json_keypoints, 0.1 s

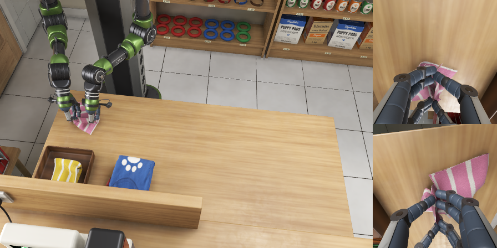R 490 -22 49, 1 16 -99, -100 -7 -2, 0, tips 0 -7 142, 12 10 144, -12 8 145. L 482 66 50, 1 -9 -100, 100 7 1, 0, tips 0 5 142, 12 -5 143, -12 -8 145. Base. Camera 1303 588 1356, -55 -6 -83, -17 99 4
{"right": {"points": [488.6, -41.1, 167.8, 500.0, -20.9, 49.6, 480.0, -22.3, 49.1], "thumb": [0.0, -7.1, 142.2], "index": [11.5, 9.8, 144.3], "middle": [-11.5, 7.8, 144.8]}, "left": {"points": [480.6, 77.3, 169.6, 492.0, 66.9, 50.1, 472.0, 65.5, 50.0], "thumb": [0.0, 5.0, 141.9], "index": [11.5, -5.3, 143.5], "middle": [-11.5, -7.6, 144.6]}, "base": [0.0, 0.0, 0.000]}

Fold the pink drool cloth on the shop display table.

{"right": {"points": [489.7, -44.5, 153.2, 499.0, -21.9, 35.3, 479.0, -23.3, 35.1], "thumb": [0.0, 6.3, 135.4], "index": [11.5, -1.8, 139.5], "middle": [-11.5, -3.4, 139.0]}, "left": {"points": [481.9, 75.2, 156.2, 491.3, 67.3, 36.4, 471.4, 65.9, 36.6], "thumb": [0.0, -7.7, 135.1], "index": [11.5, 3.9, 139.4], "middle": [-11.5, 3.9, 139.5]}, "base": [0.0, -0.2, 0.000]}
